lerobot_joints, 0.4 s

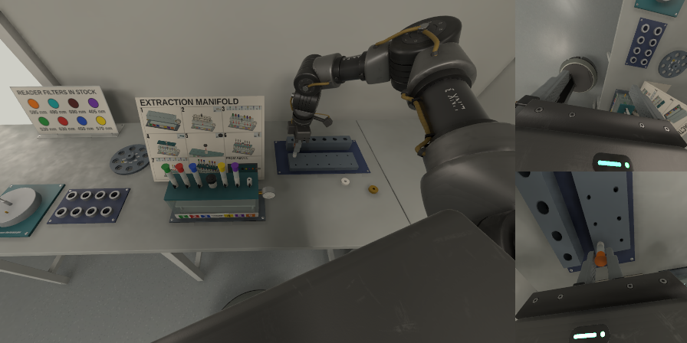R joints 101 37 -125 83 -63 12 66, 577 -366 76, 0 0 -100, -94 34 0, 19. L joints 156 48 -139 112 -83 38 -156, 420 420 380, -1 0 -100, 92 -39 0, 110. Torso joints 773. Base. Head -21 52. Camera 120 -27 622, 57 -22 -79, -36 -93 0
{"right_j1.pos": 100.6, "right_j2.pos": 36.9, "right_j3.pos": -125.1, "right_j4.pos": 82.6, "right_j5.pos": -62.5, "right_j6.pos": 12.1, "right_j7.pos": 65.8, "right_grip.pos": 17, "left_j1.pos": 155.9, "left_j2.pos": 48.5, "left_j3.pos": -138.8, "left_j4.pos": 111.7, "left_j5.pos": -83.5, "left_j6.pos": 38.4, "left_j7.pos": -155.5, "left_grip.pos": 100, "t1.pos": 773.0, "forward.pos": 0.0, "left.pos": 0.0, "turn_left.pos": 0.0, "pan.pos": -21.2, "tilt.pos": 51.9}

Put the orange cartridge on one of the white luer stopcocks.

{"right_j1.pos": 102.6, "right_j2.pos": 37.3, "right_j3.pos": -124.6, "right_j4.pos": 83.7, "right_j5.pos": -64.3, "right_j6.pos": 12.9, "right_j7.pos": 66.0, "right_grip.pos": 14, "left_j1.pos": 156.0, "left_j2.pos": 48.6, "left_j3.pos": -138.8, "left_j4.pos": 111.8, "left_j5.pos": -83.5, "left_j6.pos": 38.4, "left_j7.pos": -155.5, "left_grip.pos": 100, "t1.pos": 773.0, "forward.pos": 0.0, "left.pos": 0.0, "turn_left.pos": 0.0, "pan.pos": -21.1, "tilt.pos": 51.9}
